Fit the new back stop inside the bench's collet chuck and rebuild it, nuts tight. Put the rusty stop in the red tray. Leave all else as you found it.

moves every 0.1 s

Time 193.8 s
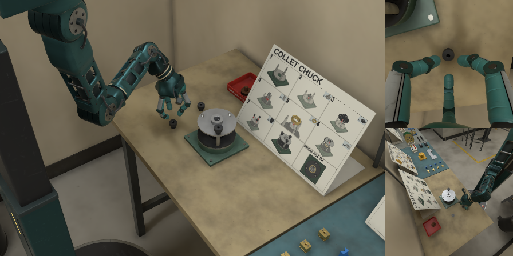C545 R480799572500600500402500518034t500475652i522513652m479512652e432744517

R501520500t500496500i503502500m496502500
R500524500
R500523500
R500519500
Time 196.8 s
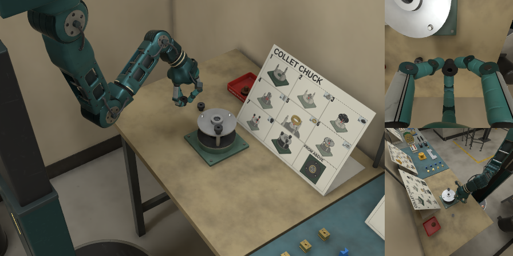C545 R491780566500600501400500496021t500483652i517510652m483510652e435744516

R528487485500481500500m515491492
R527497485500481500500
R524504487500483500500
R516514491500489500500
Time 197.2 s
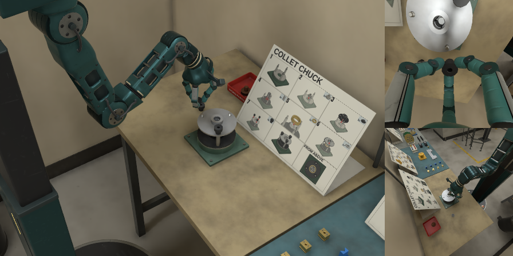C545 R503776560500600500406500466021t500483652i517510652m483510652e440743515

R507521496
R501516498
hold
R500500500t500508496i489494494m510494495
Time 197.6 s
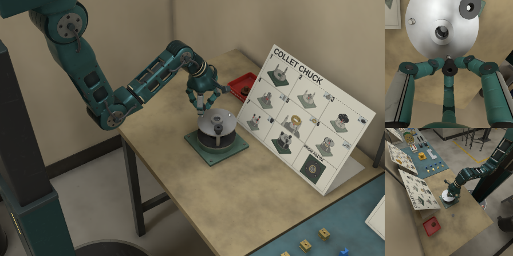C545 R505782558500600500407500463021t500483652i517510652m483510652e439744513

hold
hold
R501500501
R502501501
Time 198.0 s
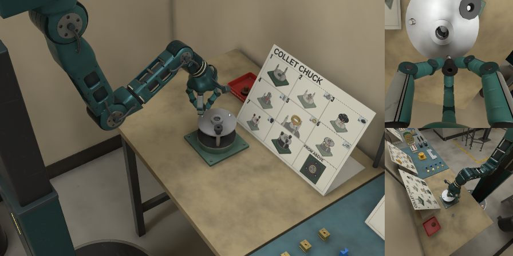C545 R505782559500600500407500463022t500482652i517510652m483510652e439744513

R502503501
R501505500
R500506500
R500506500
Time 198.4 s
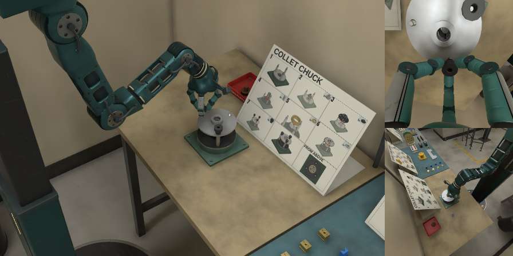C545 R506784559500600500407500463022t500482652i517510652m483510652e439744513

R500506500
R500505500
hold
Rt500509496i487493493m512493494
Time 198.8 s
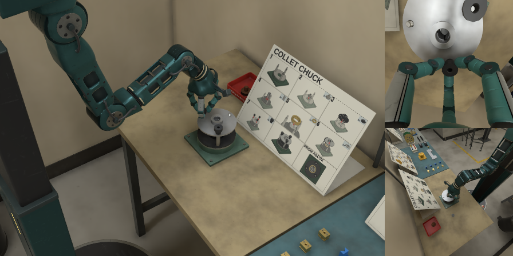C545 R506786559500600500407500463022t500482652i517510652m483510652e439744513

hold
Rt500508497i489493495m511494495
R500500500500502500500t500510496i487492493m513492494
R500500500500508500500t500511495i485491492m514492492
R499501500500513500500t500509496i488493494m512493494
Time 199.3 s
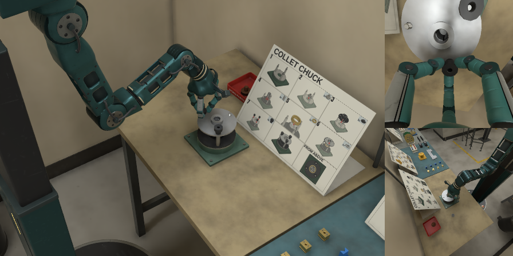C545 R506786559500600500405500470021t500482652i517510652m483510652e439744513

R499500500500516500500t500508497i489493495m511494495
R499500500500517500500i488493494
R498500500499517500500t500510496i486492493m512493494
R498500500499520500500t500509496i489493494m510494495
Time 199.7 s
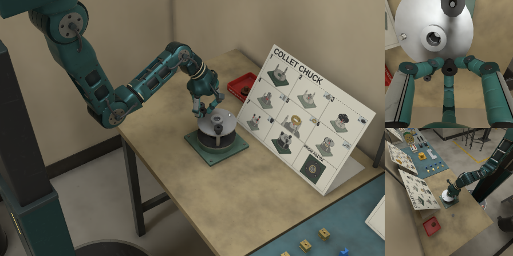C545 R506786559500600500400500494022t500482652i517510652m483510652e439743515

R498501500500531500500t500510496i488493494m512493495
R498501501500543500500t500512495i486492493m513492493
R498501501500549501500t500513494i485491492m515491492
R498501501500550501500
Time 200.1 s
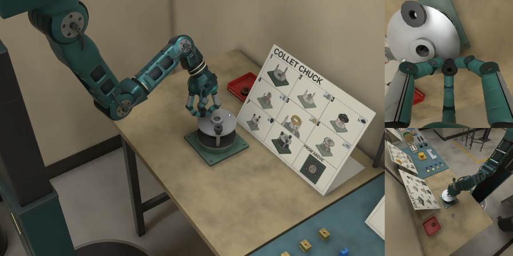C545 R506786558501600501410500544021t500482652i517510652m483510652e443741521

R499501501500549501500
R499500501499543501500
R499500501499526501500
hold
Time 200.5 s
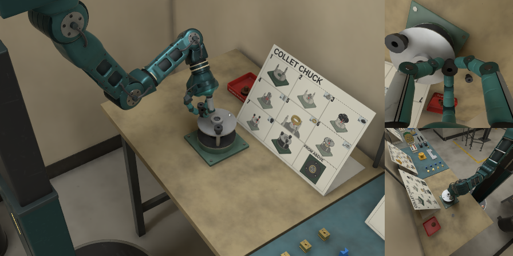C545 R506786558500600500449501586021t500482652i517510652m483510652e450738528

R499500501500501500500
hold
hold
R499501502500500501500t500508496i490494495m510494495
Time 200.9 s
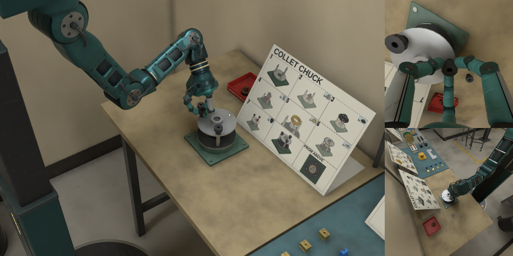C545 R506786558501600500449501586021t500482652i517510652m483510652e450738528

Rt500502499i497498499m502499499
Rt500499500i501500500m499500500
Rt500499500i501501500m499501500
R499499501500497500500t500499500i501501500
R499496501500490500500m499500500
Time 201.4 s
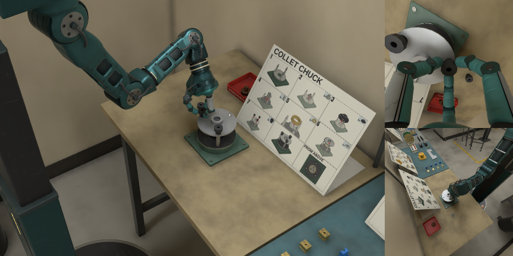C545 R505785559500600500449501586026t500479653i518511652m482511652e450737528

R499494500500482500500
R500495500500472500500t500501499i499500500
R500497500500465500500m501500500
R500499500500462500500
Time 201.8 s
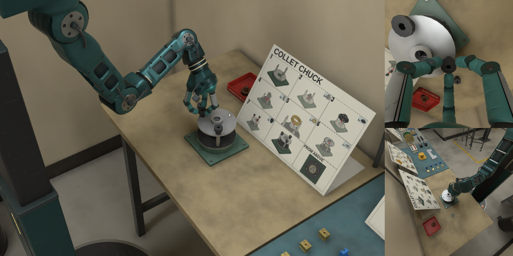C545 R505784559500600500421500561026t500479652i518511652m481511652e446740524

R500500500500462500500t500502500
R500500500500462500500
R497500501501467500500
R489501502501481500500t500502499
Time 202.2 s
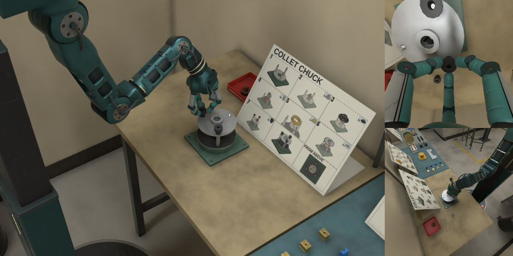C545 R505784559500600499402500518025t500479653i518510652m482511652e441743518

R482501500
R483501493t500505498
R489502487t500511497
R500503488t500515495
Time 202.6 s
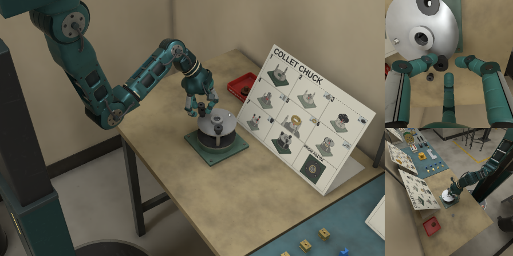C545 R502783556501600500400501507031t500470655i518510652m482511652e437744514

R509503494t500516495
R515501497t500513495
R517500498
R522501501t500504498m504497499
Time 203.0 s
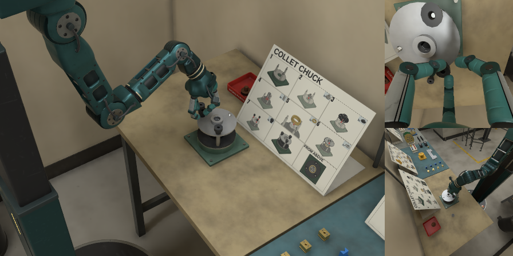C545 R505783555500600501400500507025t500487649i518510652m475514654e440743515

R522502504t500499500m509495497
R513502508t500494503m513492496
R501501512t500493503m514492495
R494500514m511493495
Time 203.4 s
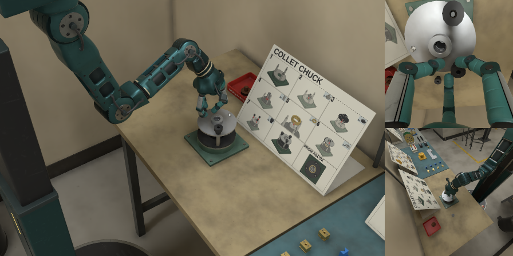C545 R510784558500600500400500507024t500484651i518510652m480512653e443742518

R490499517t500497501m507496497
R487500520
R485501519i491495496m498501501
R487501507i486492495m495503502
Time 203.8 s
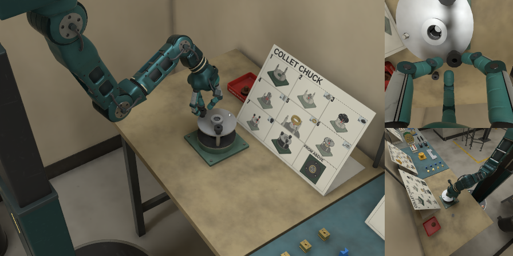C545 R505784563500600500400500507027t500480652i527516655m488507649e443742520

R490501494500500500500i486492495m494503503
R491500486i489494496m496502502
R490499483i493496497
R489500478i497498499
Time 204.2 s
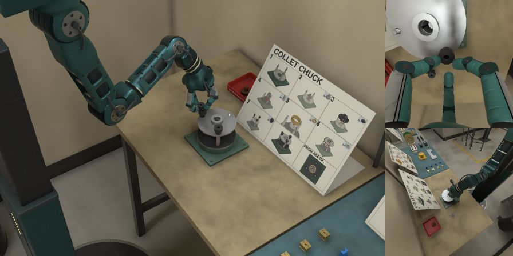C545 R502783562501600501400501506025t500473654i513507649m483510652e439743517

R492502476t500508498i503502502
R500503482t500514496i505503503
R509502492t500516495i505503502
R515501498t500512495
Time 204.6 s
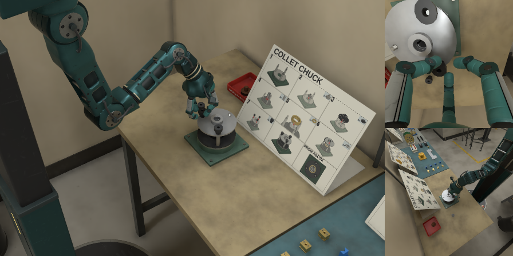C545 R503784554500600500400500507023t500479653i516509652m482510652e438744514

R518500500t500508497
R523500502t500503499
R523501504t500498501m508496497
R513502508t500494502m512493496
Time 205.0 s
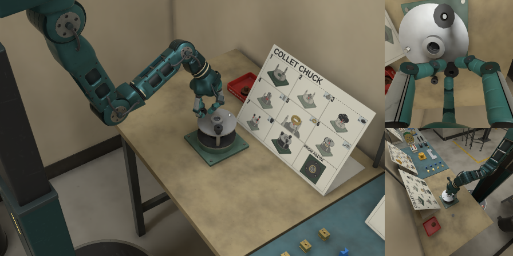C545 R509784556500600500400500506027t500486650i517510652m473516655e442742517

R500501512t500494502m514492495
R493500515m511493496
R490499517
R487500520
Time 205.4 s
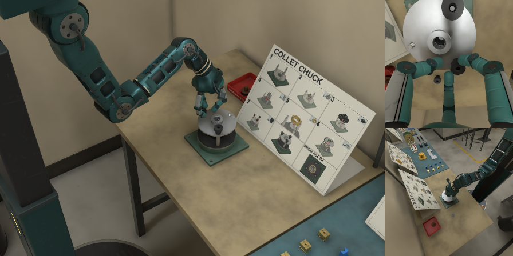C545 R509784560500600499400500507026t500480652i525515654m487508650e444742519

R486501518i491495497m498501501
R487501507i487492496m495503502
R491501495i486492495
R496500492i489494495
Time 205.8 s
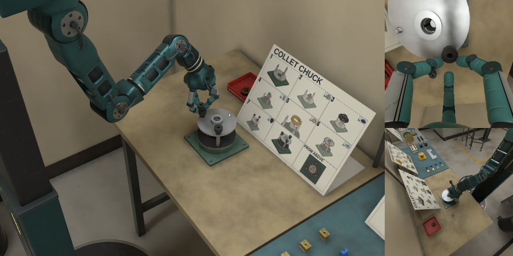C545 R503784564500600499400500507024t500480652i520512653m485509651e441742519

Ri493496497
hold
Rt500501500i497498499
Ri499499500
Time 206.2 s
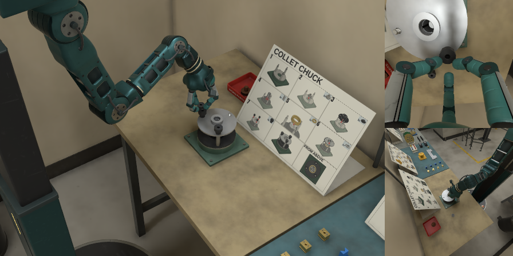C545 R503784563500600500400500507022t500478653i514508650m483510652e440743518

R499501495
R494501490t500502499i500500501
R491501485t500503499i501501501
R489502478i503502501
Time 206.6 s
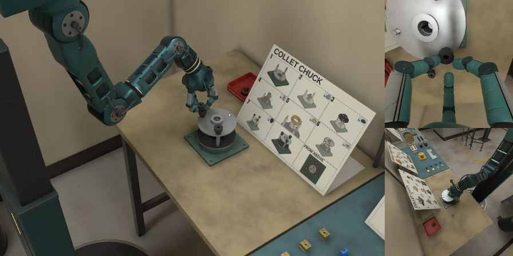C545 R502784562501600501400501507024t500475654i514508651m483510652e439743516

R492503476t500509497i503502501
R500504482t500514496i503502501
R509504492t500515495
R515502498t500511496
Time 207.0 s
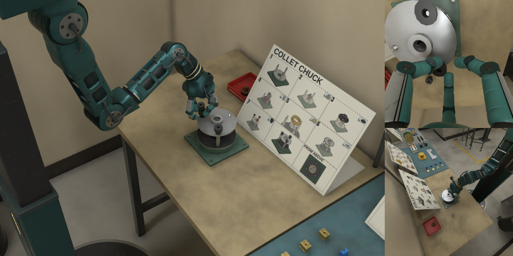C545 R503784554500600500400500507023t500481652i517510652m482510652e438744514

R518501501t500506498
R524501503t500500501
R524502505t500495502
R512503508t500494502m511494497
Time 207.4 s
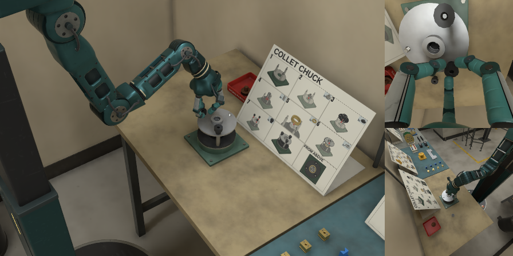C545 R508784556500600501400500506027t500486650i517510652m473515654e443742517

R500502512t500495501m512493496
R493500515m510494497
R490499517m507496498
R486500520m502499499
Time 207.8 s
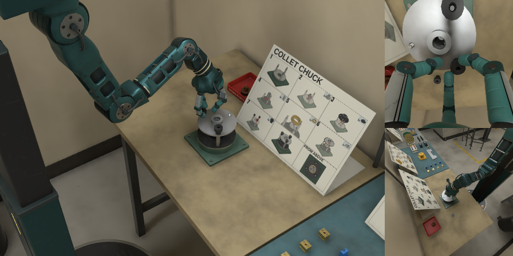C545 R510784559500600499400500507026t500480652i524514654m485508651e443742519

R486501518i491495497m497502501
R487501506i487492495
R490500493i486492495m496502501
R490500486i489494496
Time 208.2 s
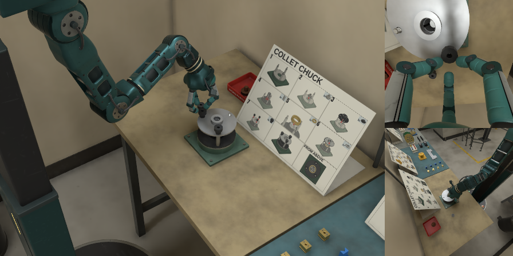C545 R503784563500600500400500507023t500480652i517510651m484510651e440743518

R490500483
R489501478i501501500
R492503476t500508498i505503502
R501504482t500513497
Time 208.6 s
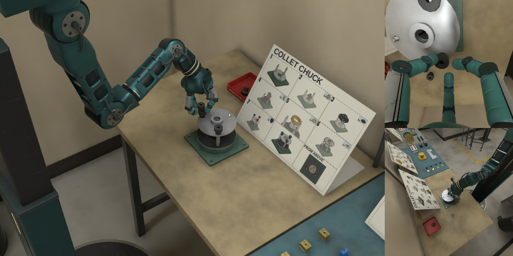C545 R502783557502600501400502507027t500471654i514508650m482510651e437744514

R508505492t500513497
R508503500t500508498
hold
hold
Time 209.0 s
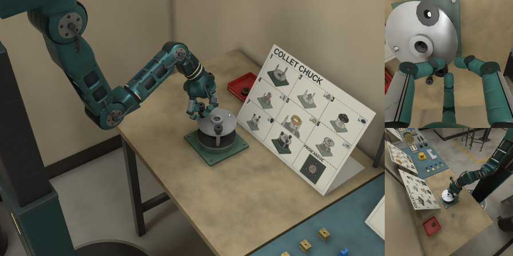C545 R503784555500600500400500507022t500483651i517510652m482510651e438744514

Rt500501499
R504501501t500500499m500500501
R510501500t500499500
R517501500
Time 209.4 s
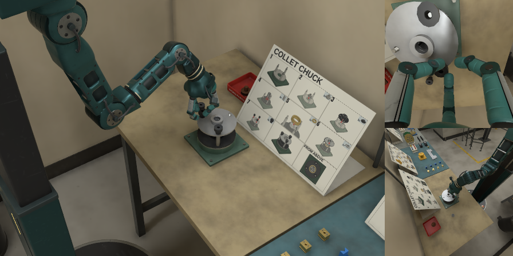C545 R503784554499600500400499507022t500484651i517510652m481511652e439744514

R523502502t500497501m503498500
R522503505t500497501m508496498
R511504509m512493497
R500503512m513493496
